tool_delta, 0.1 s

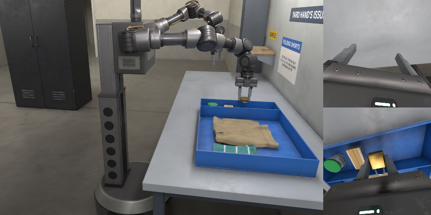R 460 439 1375, 0 100 0, 99 0 -16, 40. L 382 306 1806, 5 100 8, -56 9 -83, 110. Base. Camera 1359, 0 34 94, 100 0 0

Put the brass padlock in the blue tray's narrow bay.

R501508515501500501492 L500500500500500500500 B500500500
